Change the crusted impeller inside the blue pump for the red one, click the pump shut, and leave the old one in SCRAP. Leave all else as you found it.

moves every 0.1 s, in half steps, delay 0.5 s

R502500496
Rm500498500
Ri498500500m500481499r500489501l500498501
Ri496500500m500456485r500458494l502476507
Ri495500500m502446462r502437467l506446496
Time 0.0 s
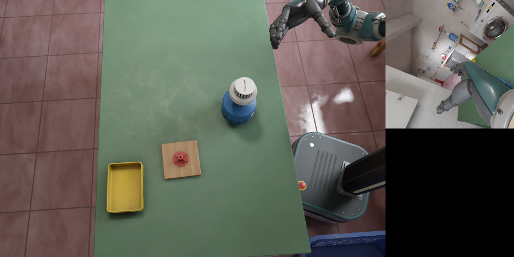C570 R566646360501486401400509498096t515488623i521606624m504606625r487607622l472604602e640717421

Rm502460457r503451448l507440468
Ri498500500m502484470l505463455
Rl501490466
Rm500499494l500500486
Ri500499500m500500496r500500495l500501494
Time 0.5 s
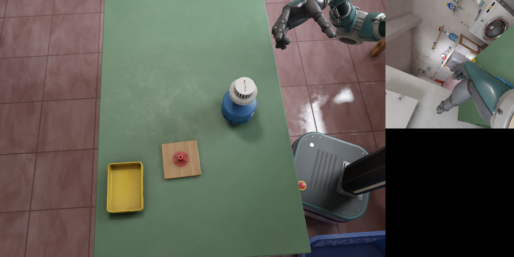C570 R566646360501486401400509498085t515488623i518605624m504571616r487575620l473588608e640717421

R500502498504504498500t500506501i500494501m500500497
R496506498510510494500t500511501i500489501
R494510496514518492500t500512501
R492514494518524489500t500506500i500493500
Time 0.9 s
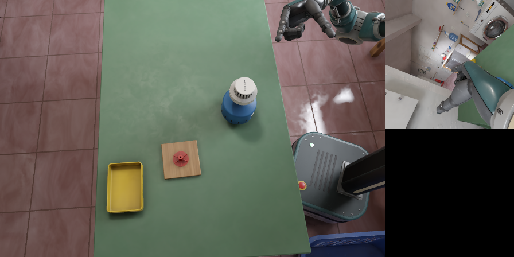C570 R566646360501486401400510498072t515488623i515605624m506544578r490540571l479538564e640717421

R492518492522526487500t500505500i500495500
R490518492522526487500t500506501i500493501
R490520494522526487500t500518500i500483500m500500497r500501498l500501498
R490518492522528487500t500501500i499500500m500500499r500501500l501500500
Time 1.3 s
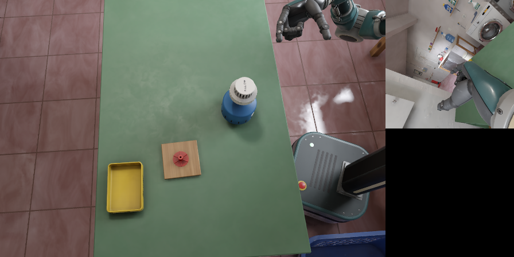C570 R565647360495491401401512504059t515496624i515596625m506544575r490540566l479539560e640716423

R490518492522528487500m500500501
R488518492522526487500r500500501l500500501
R488518492522526487500m500500501e460474493
R490518492522526487500
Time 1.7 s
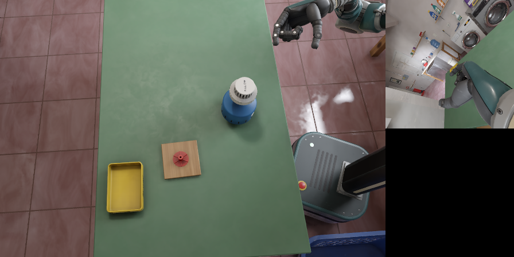C570 R562652359476507403405519525046t515505625i515588626m506544574r490540566l479539560e640711428

R490518490522526487500
R488518490522528487500
R488518490522528487500e452452493
R488518490522526487500e456434505
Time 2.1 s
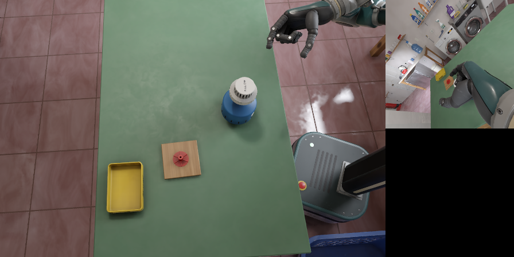C570 R559657359458526413415523548047t515504625i515589625m506544575r490540566l479539560e634705429

R488518492522526487500e460420511
R488518492522526487500e460418503
R486518490522526487500e458416491
R486518488522526485500e457418481
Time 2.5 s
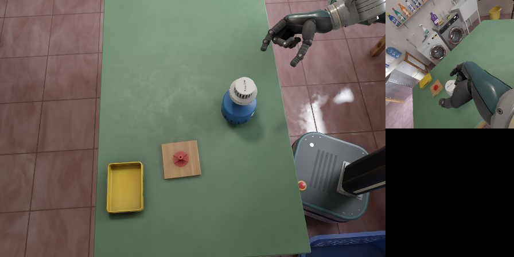C570 R556662358445544429429521567048t515504625i515589625m506544575r490540566l479539560e623698426

R486518490522526485500e461418479
R486520490522526487500e467394479
R488518492518524489500e473388477
R490512492516520491500e483402477
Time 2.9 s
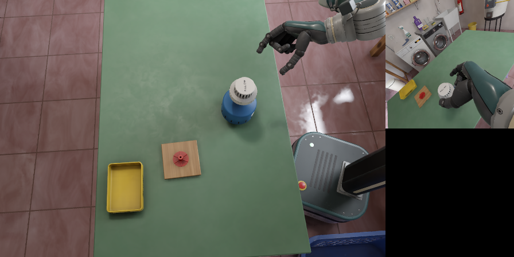C570 R553667357438560449446515583048t515504625i515589625m506544575r490540566l479539560e614682427

R494508494510512492500e489440478
R498502498504506496500e496478492
hold
hold
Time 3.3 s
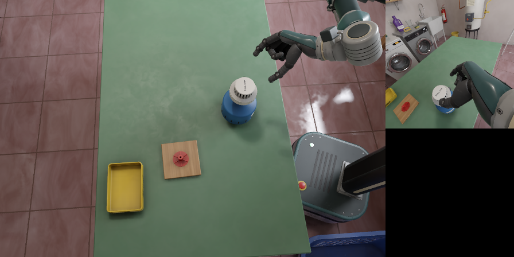C570 R549672356437572473465504593048t515504625i515589625m506544575r490540566l479539560e605662423

hold
hold
hold
R502500496
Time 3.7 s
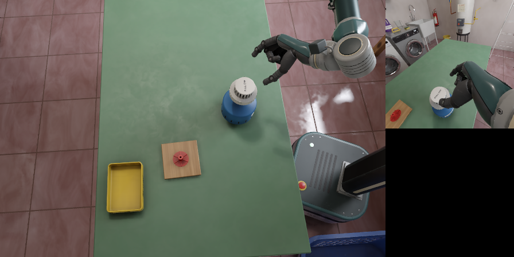C570 R548673356438576483473500596048t515504625i515589625m506544575r490540566l479539560e603648419

hold
R502500494
R504498494
hold
R502500496
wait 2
R494510492t500501500i501499500e500486498
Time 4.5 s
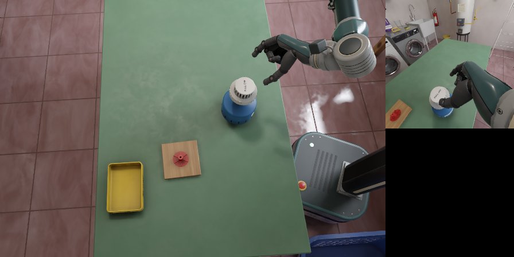C570 R548673356438576482473500596048t515504625i515589625m506544575r490540566l479539560e603648418

R487524484t500506500i501493500m500500499r500500499l500500499e496474488
R475544475t499501500i500498500m500499500r499500500l501500500e493470482
R467560471t500505500i500495500m500500499e489466472
R471558479t500499500i500502500m500500501e491474476
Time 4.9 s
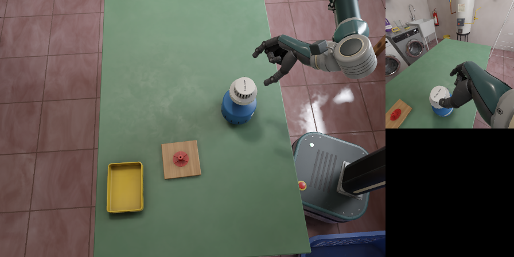C570 R548673356438576482473500596048t515504625i515589625m506544575r490540566l479539560e602648418

R482546489t500501500i500497500e495484484
R494528498t500503500i500495500r501500500e498494494
R500510498i500495500
Rt500504500i500496500m500500499
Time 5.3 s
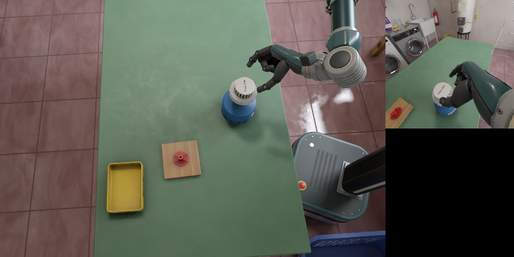C570 R544681352438576482473500596042t515507625i515585625m506543574r490540566l479539559e601644415

Rt500504500i500495500
Ri499500500
Rt500504500i500501500
Rt500503500i500495500
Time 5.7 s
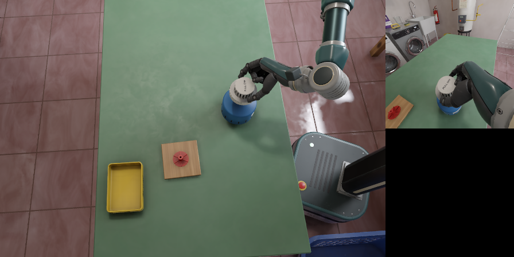C570 R540689350438576482473500596038t515509625i515581625m506544575r490540566l479539560e600640411

Rt501510499i502486499m500500498r499500497l500500498
Rt501517497i502479496m500500497
Rt501519497i502479496m500500497r500500497l500500497
Rt501521496i502478495m500500497r500500497
Rm500500497l501500498
Rm500500497r500500497l501501498
Rm500500497l501501498
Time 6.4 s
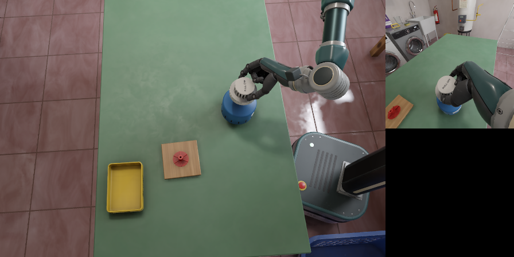C570 R540690350438577482473500596032t515514625i515579626m506544573r490540565l479539559e600640411

Rm500500497r500501497l500500498
R502494496m500500497l500500498
R502488496
R502480496m500501498r500501498l500501498
R504476498
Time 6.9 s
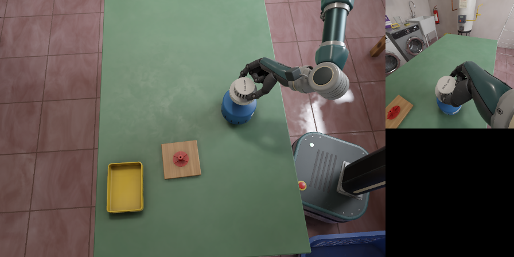C570 R540690350438577482473500596031t515515624i515578625m506544568r490540561l479540555e600640411

R502486498
R500494498m500501499r499501499l500501499
hold
hold
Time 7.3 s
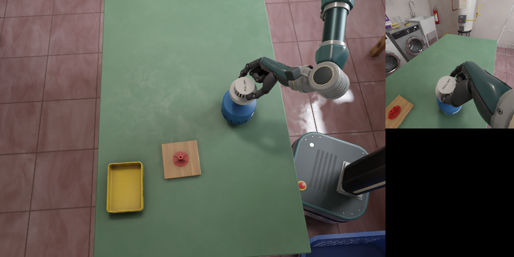C570 R540688350438577482473500596031t515514624i515578625m506544565r490541558l479540553e600640411

hold
hold
R500500500
hold
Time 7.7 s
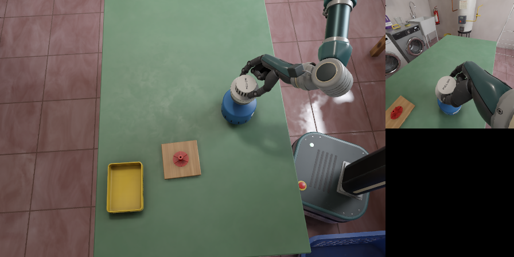C570 R540686350438577482473500596032t515514624i515577625m506545563r490542556l478542551e600638411

hold
R502498498
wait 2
R502488496
R502476492
R511476476500496500500
R519484455500492500500
R528488431500488500500e489466454
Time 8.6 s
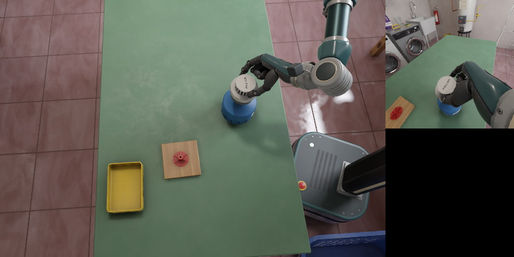C570 R540686351438577482473500596032t515514624i515577625m506546563r490542556l478542551e600638411

R535490415502486500500e488458440
R539500407502486500500e480490435
R537518411500486500500e474526437
R528548431500490500500
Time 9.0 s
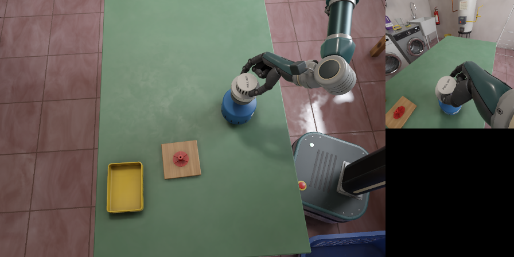C570 R541682349438577481472500596032t515514624i515577625m506546563r490542556l478542551e600636410

R520576453500492500500e477564463
R511592476e480602485
R506600492
R504600500
